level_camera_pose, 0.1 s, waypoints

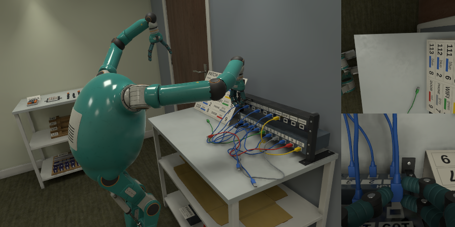R 328 453 1252, 4 99 10, -46 -7 89, 7, tips 0 -14 144, 12 11 145, -12 10 146. L -90 179 1603, 12 98 14, 94 -15 30, 126, tips 0 75 145, 12 -74 147, -12 -74 147. Base. Camera 1413, -4 35 94, 99 11 0
R582613563504599510454493589007t500500500i500500500m500500500 L478545651512598514594485530126t500500500i500500500m500500500 B500500500

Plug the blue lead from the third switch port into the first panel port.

R585613564506599508454495589000t500529483i500477488m500474486 L477545651512598514594485529126
